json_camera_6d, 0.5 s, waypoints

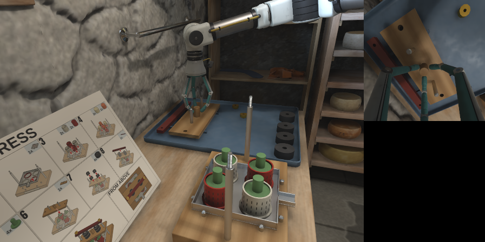R 60 -50 994, 6 90 43, 14 42 -90, 31, tips 0 -22 199, 19 11 199, -19 11 199. Base. Camera 453, -6 -90 -43
{"arm": {"position": [0.060, -0.050, 0.994], "rotation": [0.988, -0.112, 0.102, 0.140, 0.421, -0.896], "gripper": 0.031, "thumb": [0.000, -0.022, 0.199], "index": [0.019, 0.011, 0.199], "middle": [-0.019, 0.011, 0.199]}, "base": [0.000, 0.000, 0.000]}

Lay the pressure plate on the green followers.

{"arm": {"position": [0.060, -0.047, 0.995], "rotation": [0.988, -0.112, 0.105, 0.143, 0.423, -0.895], "gripper": 0.019, "thumb": [0.000, -0.017, 0.198], "index": [0.012, 0.007, 0.198], "middle": [-0.009, 0.005, 0.198]}, "base": [0.000, 0.000, 0.000]}
